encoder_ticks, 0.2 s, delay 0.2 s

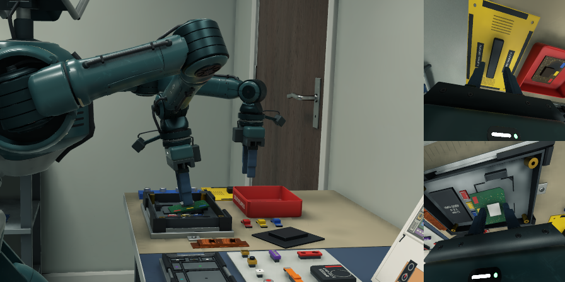R joints 109 2 -113 106 -86 69 100, 368 39 45, 17 -6 -98, -1 100 -6, 38. L joints 93 38 -96 71 94 -87 33, 566 260 62, -1 0 -100, 1 -100 0, 41. Torso joints 285. Base. Camera 160 -1318 371, 19 97 -14, 98 -19 3
3290,2074,766,3256,1067,2837,3187,38,3101,2483,951,2860,3115,1062,2428,41,285,0,0,2048

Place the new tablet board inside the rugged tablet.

3285,2073,762,3254,1061,2833,3187,38,3101,2483,951,2859,3115,1062,2428,41,285,0,0,2048
